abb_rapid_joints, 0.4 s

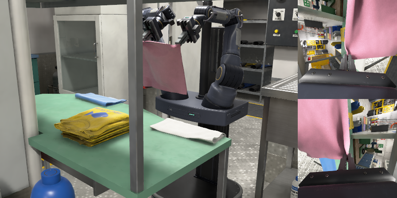R joints -85 -10 -25 115 -67 68 -17, 381 -96 1163, 83 0 -55, 55 0 83, 4. L joints 47 -47 54 116 19 38 -93, 383 120 1164, 83 0 -56, -56 1 -83, 3. Torso joints 435. Base. Camera 1457 910 1267, -72 -65 -26, -67 75 0
T_ROB_R: MoveAbsJ [-84.8,-10.0,-25.4,115.5,-66.7,68.3,-17.1], vmax, fine, tool0;
T_ROB_R: g_MoveTo 4.4;
T_ROB_L: MoveAbsJ [46.7,-46.9,54.0,116.5,18.7,38.5,-93.4], vmax, fine, tool0;
T_ROB_L: g_MoveTo 2.7;
Set_torso [435.3];
Set_base [0.0,0.0,0.0];

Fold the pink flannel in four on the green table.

T_ROB_R: MoveAbsJ [-84.8,-10.0,-25.4,115.4,-66.6,68.4,-17.2], vmax, fine, tool0;
T_ROB_R: g_MoveTo 0.0;
T_ROB_L: MoveAbsJ [46.8,-46.9,54.0,116.4,18.7,38.6,-93.3], vmax, fine, tool0;
T_ROB_L: g_MoveTo 0.8;
Set_base [1.1,0.0,0.0];
